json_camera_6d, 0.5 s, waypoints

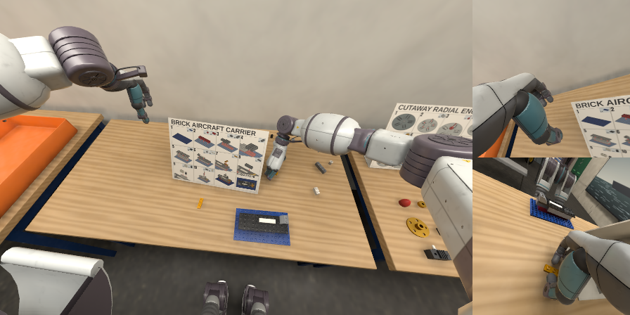R 186 78 847, 1 58 81, -56 68 -48, 12, tips 24 35 134, 26 81 135, 9 54 93. L -321 -170 593, 0 58 81, 24 79 -56, 69, tips 21 -13 153, 30 -103 155, 6 -102 154. Base. Camera 735, 0 -58 -81
{"right": {"position": [0.186, 0.078, 0.847], "rotation": [0.828, 0.454, -0.330, -0.561, 0.676, -0.478], "gripper": 0.012, "thumb": [0.024, 0.035, 0.134], "index": [0.026, 0.081, 0.135], "middle": [0.009, 0.054, 0.093]}, "left": {"position": [-0.321, -0.170, 0.593], "rotation": [0.971, -0.194, 0.141, 0.240, 0.791, -0.563], "gripper": 0.069, "thumb": [0.021, -0.013, 0.153], "index": [0.030, -0.103, 0.155], "middle": [0.006, -0.102, 0.154]}, "base": [0.000, 0.000, 0.000]}

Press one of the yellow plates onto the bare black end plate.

{"right": {"position": [0.186, 0.078, 0.848], "rotation": [0.828, 0.454, -0.328, -0.560, 0.678, -0.475], "gripper": 0.001, "thumb": [0.024, 0.042, 0.133], "index": [0.027, 0.071, 0.135], "middle": [0.009, 0.054, 0.092]}, "left": {"position": [-0.321, -0.170, 0.593], "rotation": [0.971, -0.194, 0.141, 0.240, 0.791, -0.563], "gripper": 0.068, "thumb": [0.021, -0.014, 0.153], "index": [0.030, -0.103, 0.155], "middle": [0.006, -0.102, 0.154]}, "base": [0.000, 0.000, 0.000]}
